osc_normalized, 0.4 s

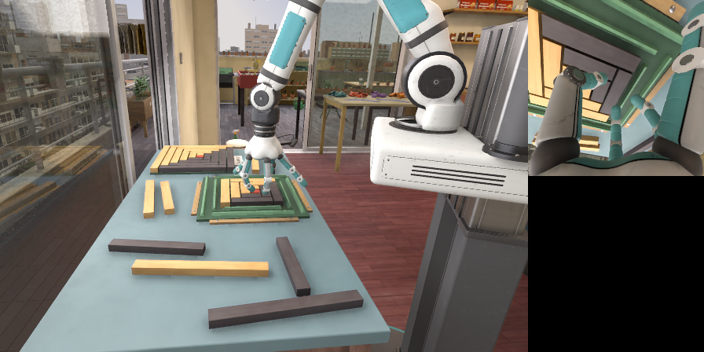R 446 -1 68, 0 -1 -100, 12 99 0, 52, tips 0 -34 147, 113 -36 129, 20 27 146, -20 28 147, -109 -35 132. Base. Camera 193 819 424, 27 -89 -36, -95 -30 3

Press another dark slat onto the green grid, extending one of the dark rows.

[-0.272, 0.488, 0.001, 0.005, -0.002, -0.461, 0.34, 0.000, 0.000, 0.000, 0.000, 0.000, 0.000, 0.000, 0.000, 0.000, 0.000, 0.000, 0.000, 0.000, 0.000, 0.000, 0.000, 0.000, 0.000]
